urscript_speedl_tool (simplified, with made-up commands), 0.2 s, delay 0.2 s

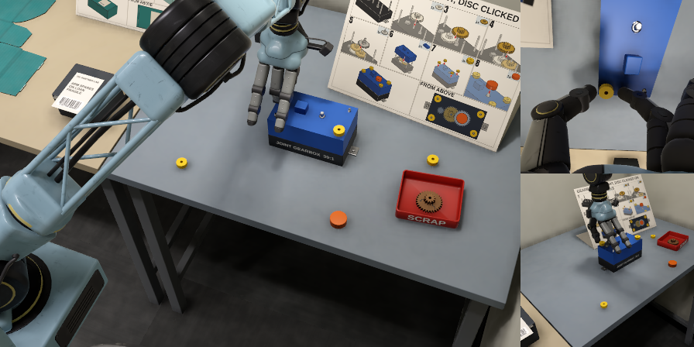R -16 1173 1100, 0 100 0, -38 -1 -93, 33, tips 0 -29 176, 30 122 159, 0 27 178, -30 125 156. Base. Camera 1291, -5 80 59, 100 6 0

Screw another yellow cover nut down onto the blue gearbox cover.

speedl(in_tool([0.000, 0.000, 0.000, 0.00, 0.00, 0.00]), a=5)
rq_move(219)
set_thumb([0.000, 0.034, 0.000])
set_index([0.000, 0.000, 0.000])
set_middle([0.000, -0.035, -0.010])
set_ring([0.000, 0.000, 0.000])
set_base([0.000, 0.000, 0.00])
